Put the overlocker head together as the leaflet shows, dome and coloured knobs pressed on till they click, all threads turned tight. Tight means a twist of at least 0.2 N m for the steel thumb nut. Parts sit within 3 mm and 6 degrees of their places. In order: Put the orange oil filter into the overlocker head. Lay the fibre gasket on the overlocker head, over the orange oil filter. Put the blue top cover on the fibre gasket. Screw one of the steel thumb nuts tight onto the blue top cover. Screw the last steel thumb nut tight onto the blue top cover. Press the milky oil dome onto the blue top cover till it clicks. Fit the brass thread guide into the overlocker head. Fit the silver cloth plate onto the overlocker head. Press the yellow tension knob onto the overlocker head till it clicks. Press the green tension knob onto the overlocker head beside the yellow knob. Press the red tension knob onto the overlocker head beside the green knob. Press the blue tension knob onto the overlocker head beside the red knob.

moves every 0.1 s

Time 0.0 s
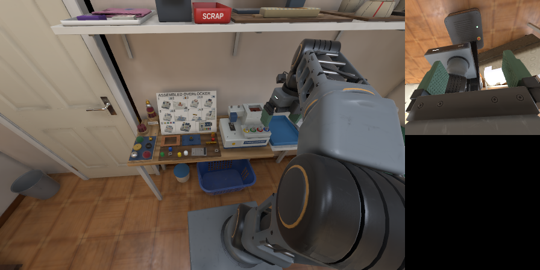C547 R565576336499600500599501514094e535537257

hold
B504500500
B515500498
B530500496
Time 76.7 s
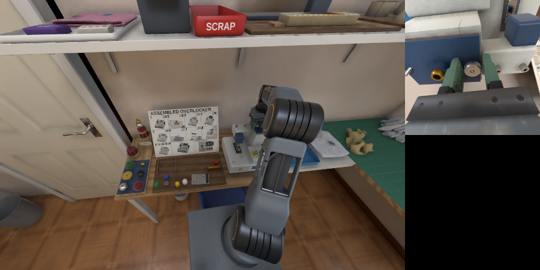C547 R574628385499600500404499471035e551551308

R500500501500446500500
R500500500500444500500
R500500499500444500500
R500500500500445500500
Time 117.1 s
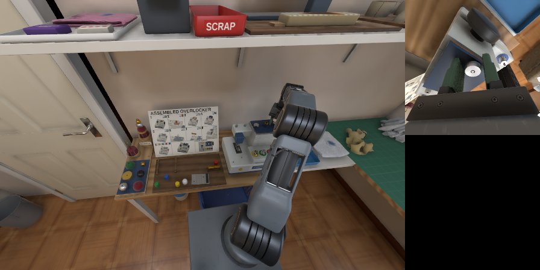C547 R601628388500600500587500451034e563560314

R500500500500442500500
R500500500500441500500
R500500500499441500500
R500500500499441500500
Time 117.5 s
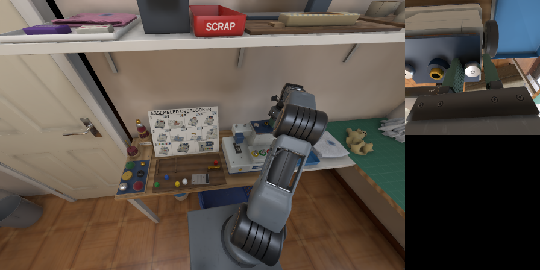C547 R601628388500600500594500535034e563560314

R500500500500441500500
R500500500500442500500
R500500500499442500500
R500500500499442500500
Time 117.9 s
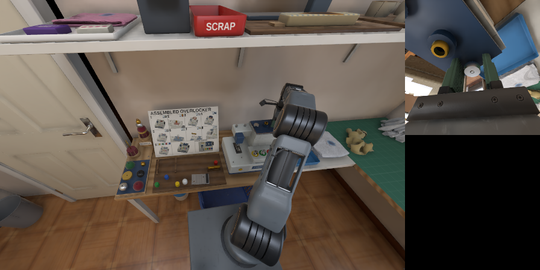C547 R601628388500600500533500594034e563560314

R500500500500441500500
R500500500500445500466
R500500500500466500500
hold
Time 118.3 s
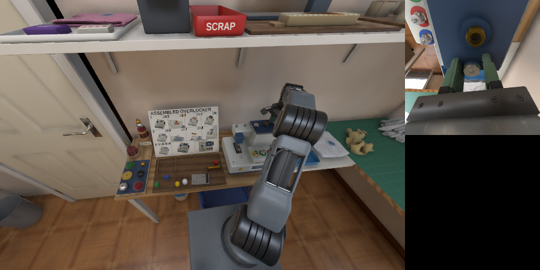C547 R601628388500600500463500593030e563560314

R500500500500506500500
R499500501500518500500
R499500501500535500500
R499500501500551500500
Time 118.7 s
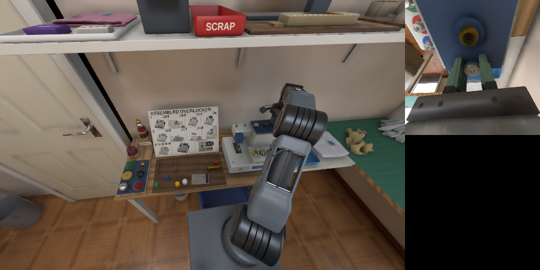C547 R601628388500600500487500599024e563560314

R500500501500559500500
R500500501501559500500
R500500501501560500500
R500500501501560500500
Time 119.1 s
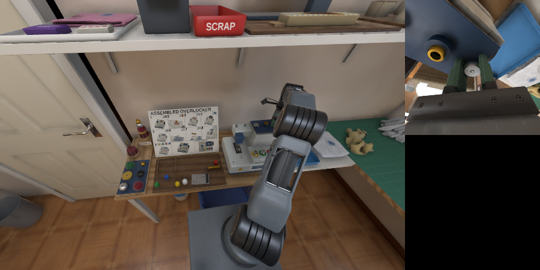C547 R601628388500600500567500574024e563560314

R499500501501560500500
R499500501501559499500
R500500501501558499500
R500500501501559499500
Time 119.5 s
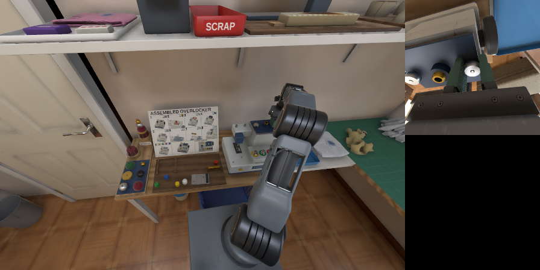C547 R601628388500600500600500496024e563560314

R500500501500559500500
R500500501500559500500
R500500501500559499500
R500500501501559499500
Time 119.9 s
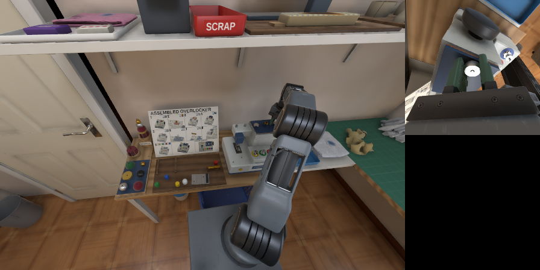C547 R601628388499600500561500421024e563560314

R500500501501559499500
R500500501500559500500
R500500501500559500500
R500501501501558499500
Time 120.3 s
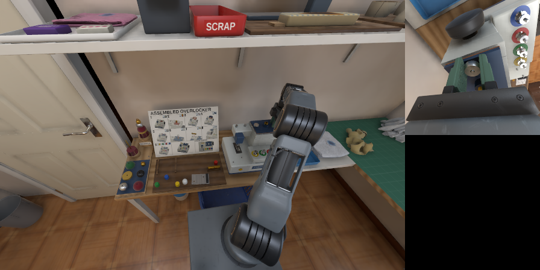C547 R601628388499600500479500402024e563560314

R500501501501559499500
R500501501501559499500
R500501501501560500500
R500501501501557500500
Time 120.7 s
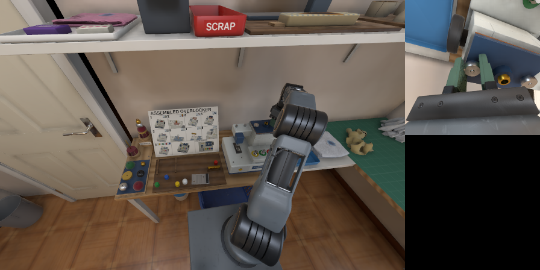C547 R601628388500600500412500452024e563560314

R500500500500495500500
hold
hold
hold
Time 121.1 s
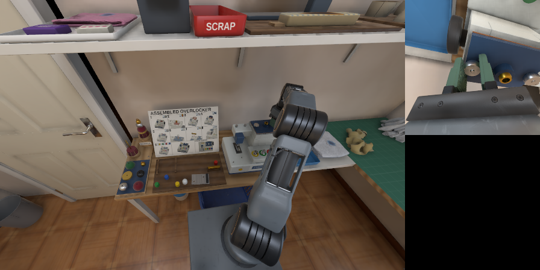C547 R601628388500600500414500449024e563560314

hold
R500500500500499500511
hold
hold
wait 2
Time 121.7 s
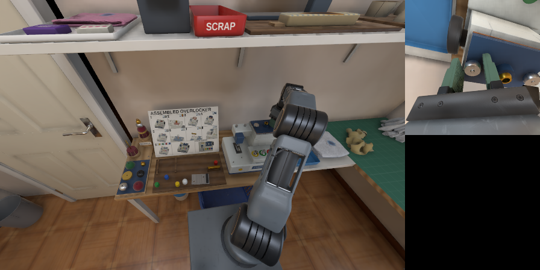C547 R601628388500600500414500448035e563560314

hold
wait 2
R500489500
R499477499
R492469496500497500500
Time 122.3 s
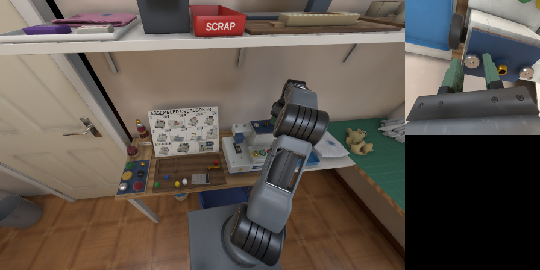C547 R600622388500600500415500448035e563559313

R482470492500494500509
R467478485500491500500
R454488479500489500500
R446499475500487500500
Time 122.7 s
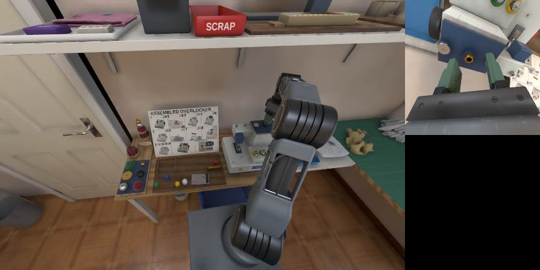C547 R585614381500600501423501436044e555550305

R443508473499485500500
R443514473499482500500
R444517474500481500500
R444520474500481501500
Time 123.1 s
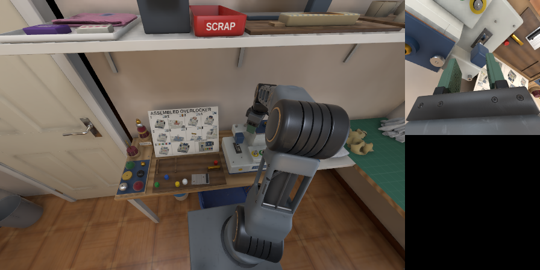C547 R560620369500600501442501419044e544542292

R445521475500480501500
R445523475499479500500
R445524475499479500500
R446525475500479501500
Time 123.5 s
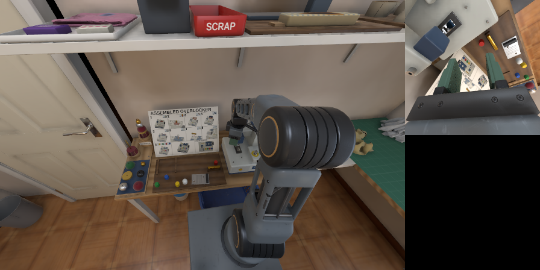C547 R537630358501600500469500405044e538539284

R446526475500479501500
R446527475500479500500
R446528476500479500500
R447528477499480501500
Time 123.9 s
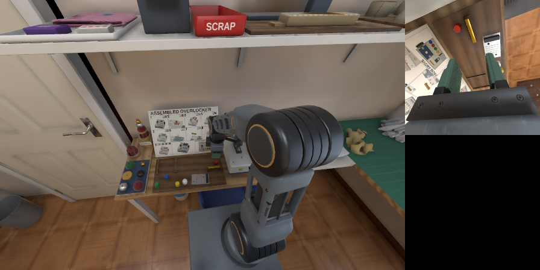C547 R514641347501600501500501400044e533539283

R447529477499481501500
R447531476500482501500
R448532476500483501500
R450533477500485501500
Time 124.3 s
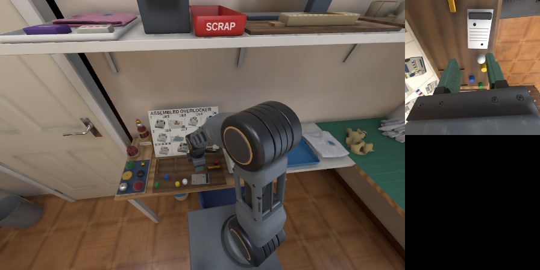C547 R492655337501600500526500403044e524541288

R452535479500486500500
R459534483500489500500
R469532487499492501500
R482527493499495501500
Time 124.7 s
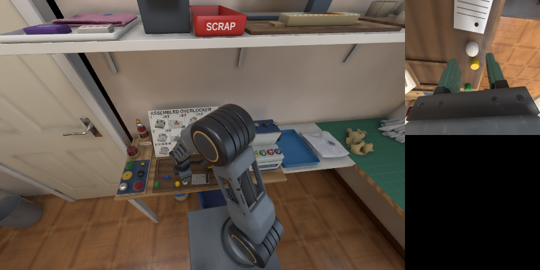C547 R477668330501600500540499408044e510548294

R492522497500498501500
R498513500
hold
hold
hold
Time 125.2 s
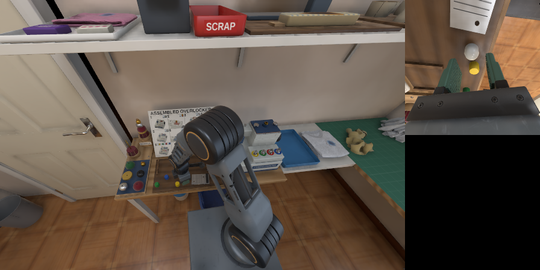C547 R476673329500600500541500409044e506551297

hold
R500508501
R500517501
R500521501
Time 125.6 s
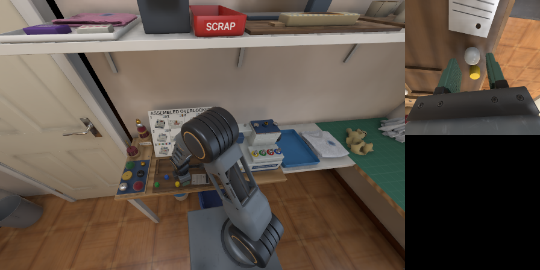C547 R476678330500600500541500409044e504553299

R500519501
R501515500
R501511500
R500506500
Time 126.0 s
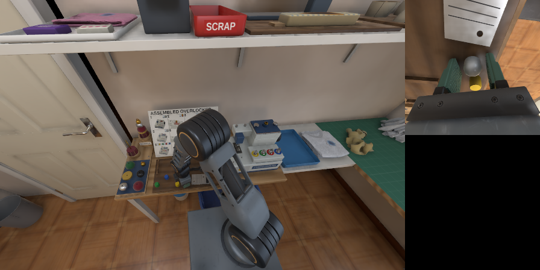C547 R476684330500600500541500409044e501557303

R500502500
hold
R500500500499500500460
R500500500499500500460
R500500500500500500460
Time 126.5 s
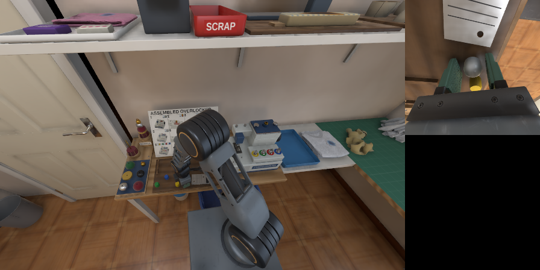C547 R476684330500600499541499409038e501557303

R500500500500500500462
hold
hold
hold
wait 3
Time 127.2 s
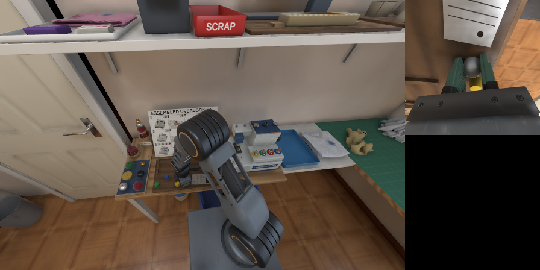C547 R476684330500600499541499409026e501557304

R501488500
R504476502500499500500
R515465507500495500500
R527459513500492500500
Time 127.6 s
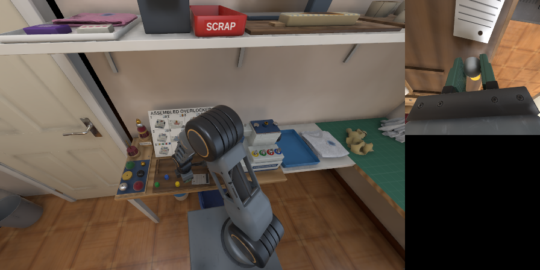C547 R480672332500600500545500411026e507552299

R536456519500489500500
R542459521500487500500
R545461523500485499500
R547463523500484499500
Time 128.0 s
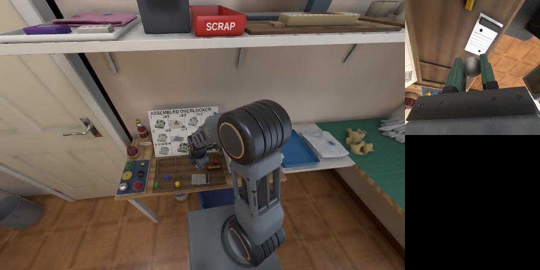C547 R498655341499600500562500422026e522543291

R549465524500483499500
R550467525500482499500
R551468526500480499500
R551469526500480499500
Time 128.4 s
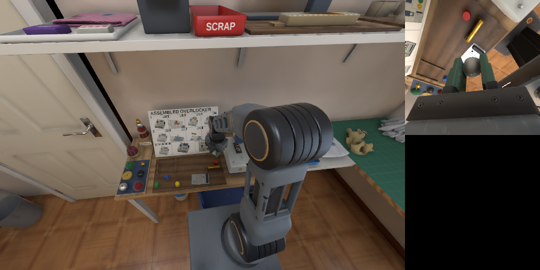C547 R519641352499600500581501442026e532539286

R551471526500480499500
R552472527500480499500
R553474527499480499500
R554475527499481499500
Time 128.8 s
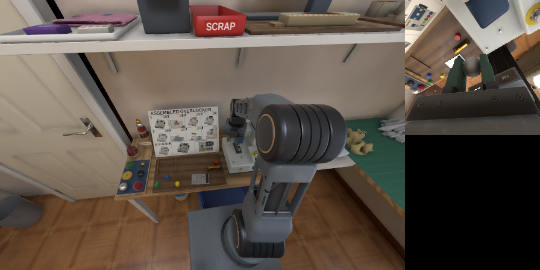C547 R541629363500600499595500468026e538540287

R555477528500481499500
R555478528500482500500
R555480528500483500500
R555482529500484499500
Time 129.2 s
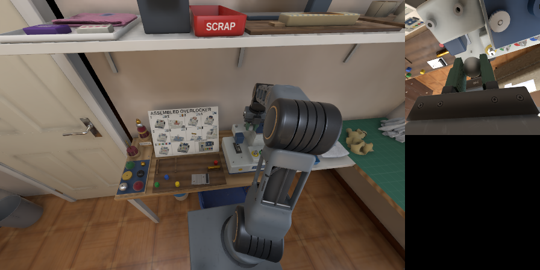C547 R564619375499600500600501493026e544543295

R553486528500487499500
R549491525500489499500
R541496521500492500500
R531501516500494500500
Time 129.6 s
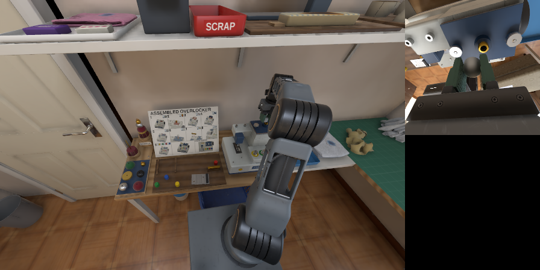C547 R584616384499600499600501508026e553550306

R519508510
R508512505
R502509502
hold
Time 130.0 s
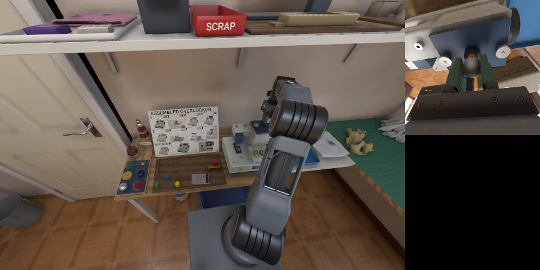C547 R587619386500600500600500510026e556554309

R500500500500499500500
hold
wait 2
R500501499
R500503499
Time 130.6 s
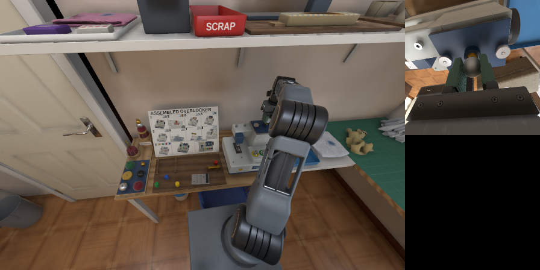C547 R587619386500600500599500511026e556554309

R500504499
R500505500
R500506500
R500506500
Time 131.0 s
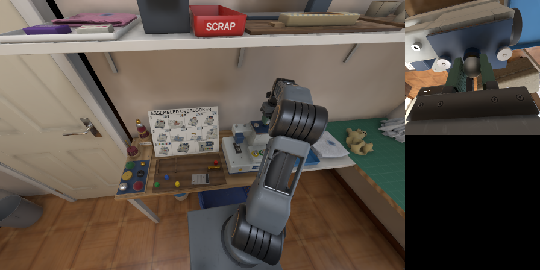C547 R587622386500600499599500511026e556554310

R500505500
R500505500
R500506500
R500506500
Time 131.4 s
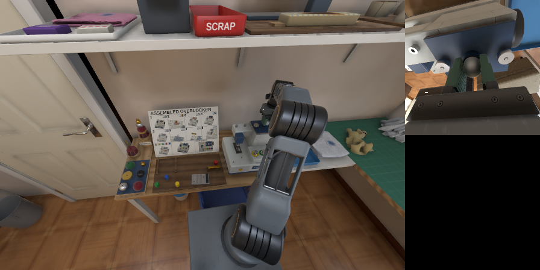C547 R587624386500600500599500511026e556554310

R500508500
R500510500
R500512500
R500515500
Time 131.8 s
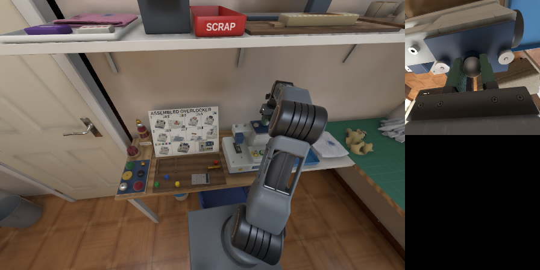C547 R587624387500600501599500511026e556554311

R500517500
R500519500
R500521500
R500522500
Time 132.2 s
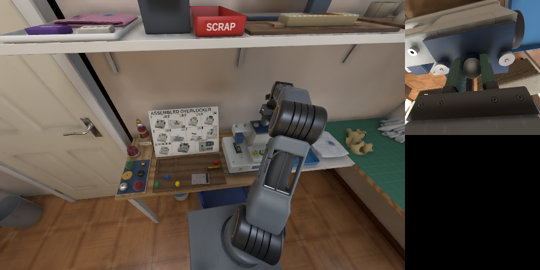C547 R587625387500600501599500510027e557554311

R501501501500500500500
R500501501499500500500
hold
hold
hold
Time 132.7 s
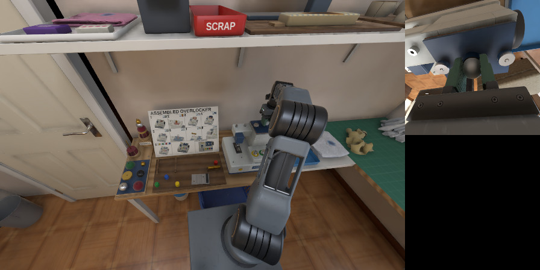C547 R587624386500600501599500510026e556554310

hold
R500500500
R500499500
hold
hold
R500499500499500500511
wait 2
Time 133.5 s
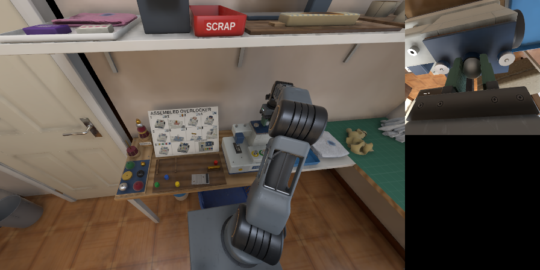C547 R587624386500600500599500510032e556554310

hold
hold
hold
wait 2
R500489500
